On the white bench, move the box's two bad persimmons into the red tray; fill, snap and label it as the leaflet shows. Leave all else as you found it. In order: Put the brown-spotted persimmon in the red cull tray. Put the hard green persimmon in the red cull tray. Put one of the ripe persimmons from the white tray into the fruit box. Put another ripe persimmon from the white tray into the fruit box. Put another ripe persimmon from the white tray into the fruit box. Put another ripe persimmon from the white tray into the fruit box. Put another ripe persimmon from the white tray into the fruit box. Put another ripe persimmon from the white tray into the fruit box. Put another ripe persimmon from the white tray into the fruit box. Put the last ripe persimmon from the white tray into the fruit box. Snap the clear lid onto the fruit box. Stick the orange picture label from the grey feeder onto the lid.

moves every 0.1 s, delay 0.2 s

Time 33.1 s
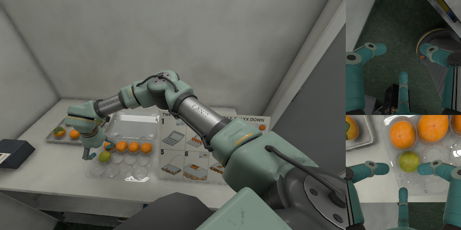C543 R417641346484597518563524426050t500467636i529517636m471517636e494563342 L350626250500600500545500589066t500541646i535479646m465480646e363551182 E467542

R502530499t500502500i495497497m505497497
R502521499t500500499i502501500m498501500
R502515499t500501498i500500499m501500499
R502509499t500499499i504502500m497502500
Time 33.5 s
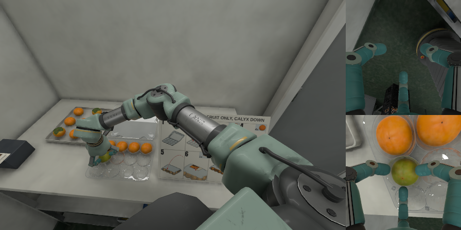C543 R417652346484597518563524426044t500468635i525514634m475515634e493570341 L350626250500600500545500589066t500541646i535479646m465480646e363551182 E467542

hold
Rt500499500m498501500
Ri497499499m502499499
Rt500501500i496498499m504498499
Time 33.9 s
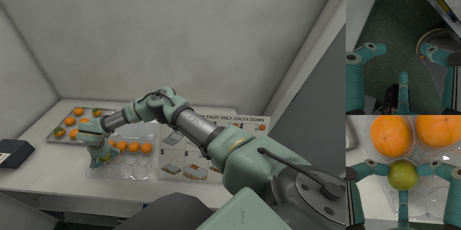C543 R417655346484597519563525426049t500467633i529516634m472516634e493573340 L350626250500600500545500589066t500541646i535479646m465480646e363551182 E467542

Ri496498499
Ri499500499m501499499
Rt500503499i497498498m503498498
Rt500505499i494497497m505497497
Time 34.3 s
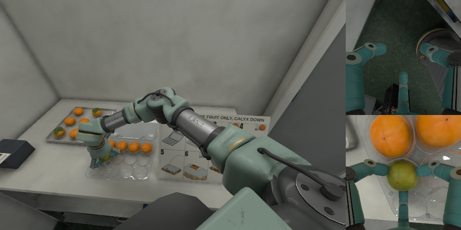C543 R417655346484597519563525426047t500466633i526515633m474515633e493573340 L350626250500600500545500589066t500541646i535479646m465480646e363551182 E467542

hold
R502499500t500506499m506497498
R502497500i493496497m506496497
R502495499t500507498m507496497
R502491499i492495496m508495496
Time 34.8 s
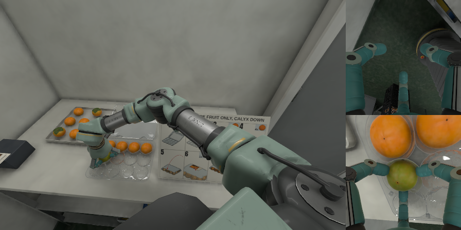C543 R417655346484597519563525426046t500467633i526515633m474515633e493573340 L350626250500600500545500589066t500541646i535479646m465480646e363551182 E467542

R502482500
R502471500
R502457500e499469504
R503447500
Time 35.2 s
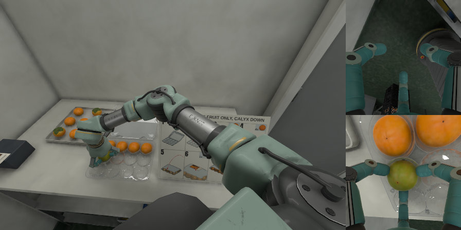C543 R417652346484597519563525426046t500467634i526516633m474515633e493571340 L350626250500600500545500589066t500541646i535479646m465480646e363551182 E467542

R510442507
R520446516499499499500
R533461528498498498500
R543477537497497498500
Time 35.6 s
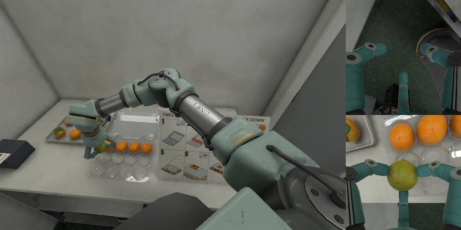C543 R419635347484597519563525426046t500467634i526516633m474515633e495559343 L350626250500600500545500589066t500541646i535479646m465480646e363551182 E467542

R549490543497497498500
R550496545498497498500
R550498544498498497500
R550498543498498497500
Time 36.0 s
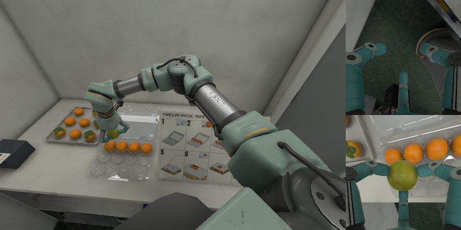C543 R435627362486598515566521428046t500467634i526515633m474515633e512551351 L350626250500600500545500589066t500541646i535479646m465480646e363551182 E467542

R552498542498498497500
R553499541498497497500
R555499539498497498500
R557499536498497498500
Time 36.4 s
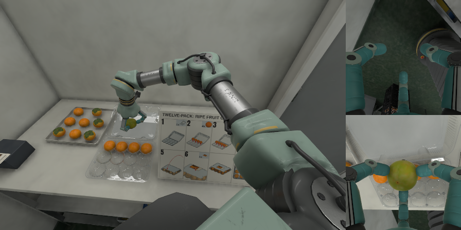C543 R450627375489599513568517429046t500467634i526515633m474515633e523551354 L350626249500600500545500589066t500541646i535479646m465480646e363551181 E467542

R559498533498497498500
R561498529498497497500
R562498526498497497500t500507497i493494497m508496497
R563499522498497497500
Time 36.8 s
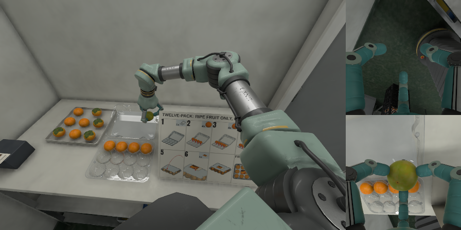C543 R470627388491599510572513432046t500467634i526515633m474515633e537551355 L350626249500600500545500589066t500541646i535479646m465480646e363551181 E467542

R564499518497497497500
R566499514497497497500
R566499510497497497500
R567499506498497498500
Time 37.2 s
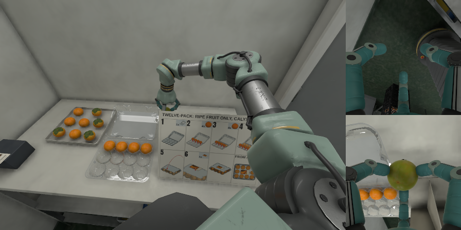C543 R492627396494600506575509434046t500467634i527515633m475516633e552550355 L349626249500600500545500589066t500541646i535479646m465480646e363551181 E467542

R567499504498497498500
R567499503498497497500i491494496m506495497
R566499503497497497500
R565500503498497497500
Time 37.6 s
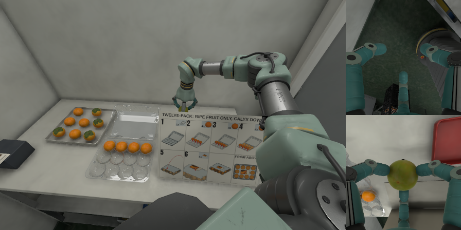C543 R515627399496600503577505437046t500467634i527515633m475516633e567550352 L349626249500600500545500589066t500541646i535479646m465480646e362551181 E467542

R561507503498498498500
R555514502499498498500
R542518501
R529517501
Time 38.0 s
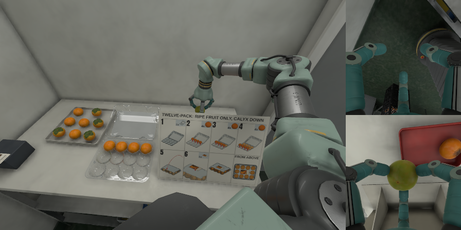C543 R537629400499600501579501439046t500467634i527515633m475515633e580551347 L349626250500600500545500589066t500541646i535479646m465480646e362551182 E467542

R515511500
hold
hold
hold
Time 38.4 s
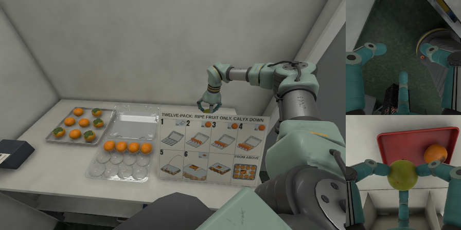C543 R547635401500600500580500440046t500467634i527515633m475515633e585554344 L349626250500600500545500589066t500541646i535479646m465480646e362551182 E467542

hold
hold
hold
R499498499
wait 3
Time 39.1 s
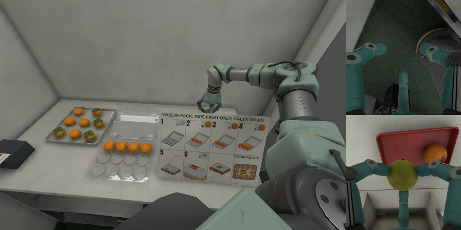C543 R547635401500600500580500440046t500467634i527515633m475515633e585554345 L349626250500600500545500589066t500541646i535479646m465480646e362551182 E467542

hold
R500513500500504501500t500507496i493495496m505495497 L503499507
R499528502499508501500t500506497m504495498 L507499516
R499540502499508500500i494496497 L511499527
R499541502500506500500m504496498 L513498535
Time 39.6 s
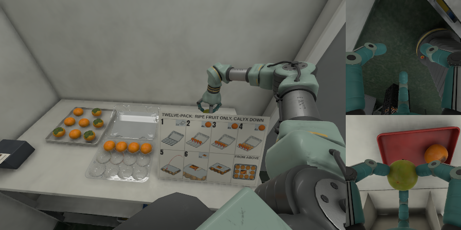C543 R546635401500600500579500439046t500467634i527515633m475515633e585554345 L349626250500600500545500589066t500541646i535479646m465480646e362551182 E467542

R500535500 L514498538
R500526499t500504498i496497498m503498499 L514498537e496493541
R501513498t500501499i499499499m501499499 L512498529e498493534
Rt500499501i501500500m499500500e494500503 L509499521
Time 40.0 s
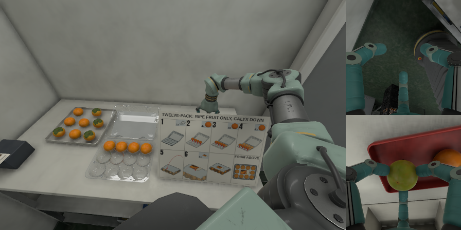C543 R546650402500600499574500433046t500467633i526515633m474515633e580561347 L353626261500600500545500589066t500541646i535479646m465480646e360549193 E467542

R501497498t500498502i502501500m498501500 L506498512
R500493498t500496505i503502502m497502501
R500485499t500499502i503502502
R500474499i503502503m497502502
